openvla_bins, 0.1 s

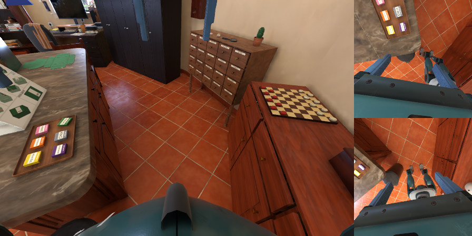R -3 -167 260, 0 73 68, 100 0 0, 110. L -419 -76 271, 0 73 68, 100 0 0, 110. Base. Head 0 43. Camera 511, 0 -73 -68

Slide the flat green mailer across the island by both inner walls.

128 128 128 128 128 128 255 128 128 128 128 128 128 255 135 127 129 128 128
